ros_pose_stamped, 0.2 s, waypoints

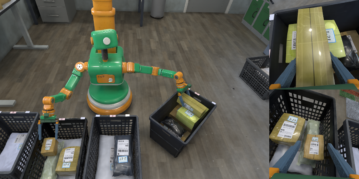R 543 -328 294, 68 -3 -74, 10 -99 14, 80. L 236 626 263, 43 38 -82, 64 -77 -1, 76. Camera 1095 147 1268, -70 5 -71, 4 100 4
right_pose: {position: {x: 0.5425, y: -0.3276, z: 0.2944}, orientation: {x: 0.929, y: 0.073, z: 0.360, w: 0.046}}
right_gripper: {position: 0.0800}
left_pose: {position: {x: 0.2364, y: 0.6264, z: 0.2625}, orientation: {x: -0.897, y: -0.322, z: -0.281, w: 0.109}}
left_gripper: {position: 0.0757}

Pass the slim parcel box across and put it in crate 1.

right_pose: {position: {x: 0.5532, y: -0.3300, z: 0.2752}, orientation: {x: 0.929, y: 0.073, z: 0.360, w: 0.046}}
left_pose: {position: {x: 0.2358, y: 0.6257, z: 0.2610}, orientation: {x: -0.899, y: -0.322, z: -0.276, w: 0.109}}
left_gripper: {position: 0.0800}
